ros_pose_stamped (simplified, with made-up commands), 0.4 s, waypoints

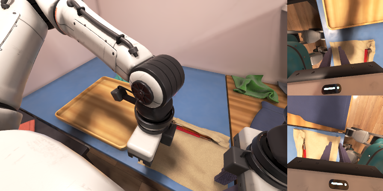R 291 -81 41, 0 0 -100, -99 -12 0, 29. L 269 102 41, 0 0 -100, 99 12 0, 29. Base. Head 32 42. Camera 141 44 398, 63 39 -67, 53 -85 0
right_pose: {position: {x: 0.2913, y: -0.0813, z: 0.0405}, orientation: {x: 0.749, y: -0.663, z: 0.001, w: 0.000}}
right_gripper: {position: 0.0291}
left_pose: {position: {x: 0.2691, y: 0.1021, z: 0.0412}, orientation: {x: 0.664, y: 0.747, z: 0.000, w: 0.000}}
left_gripper: {position: 0.0289}
base: {forward: 0.0000, left: 0.0000, turn_left: 0.000}
head: {pan: 0.558, tilt: 0.733}

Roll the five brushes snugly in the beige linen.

right_pose: {position: {x: 0.2916, y: -0.0809, z: 0.0142}, orientation: {x: 0.749, y: -0.663, z: 0.002, w: 0.000}}
left_pose: {position: {x: 0.2691, y: 0.1027, z: 0.0143}, orientation: {x: 0.664, y: 0.747, z: 0.000, w: 0.000}}
head: {pan: 0.561, tilt: 0.733}
